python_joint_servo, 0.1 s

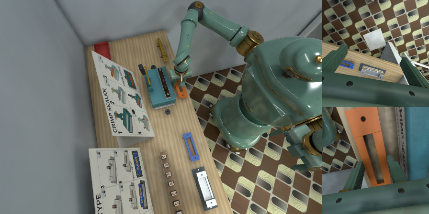R joints 133 58 -109 117 -113 101 -57, 522 -269 24, -1 0 -100, 99 -13 -1, 47. L joints 156 55 -78 119 -107 153 -167, 381 239 278, 0 0 -100, 0 100 0, 110. Torso joints 91. Base. Camera 794 150 876, -13 -35 -93, -92 38 -2
right.servo_j([2.324, 1.015, -1.899, 2.045, -1.971, 1.768, -0.993])
right.gripper.move(0.047)
left.servo_j([2.717, 0.962, -1.366, 2.073, -1.864, 2.674, -2.913])
left.gripper.move(0.110)
torso.move(0.091)
base.move(0.000, 0.000, 0.000)

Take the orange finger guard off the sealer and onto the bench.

right.servo_j([2.300, 1.018, -1.902, 2.052, -1.984, 1.743, -0.976])
right.gripper.move(0.037)
